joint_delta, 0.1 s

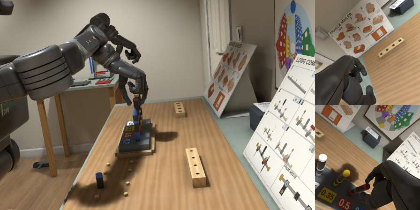R joints 105 25 -83 108 65 -93 81, 494 -29 151, 0 0 -100, 100 0 0, 14, tips 15 27 124, 15 67 125, 6 44 71, -10 41 62, -22 40 57. L joints 98 82 -61 109 84 -86 26, 444 418 214, 0 0 -100, -100 0 0, 15, tips 17 -26 107, 17 -68 108, 6 -43 74, -9 -40 66, -21 -39 59. Torso joints 231. Base. Camera 581 -996 371, -2 97 -24, 100 0 -10

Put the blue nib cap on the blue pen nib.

R509526512511515495483501t500500500i500500500m500500502r500500502l501500502 L500500500501500500501499m500500500r500500500l500500500 B500500500
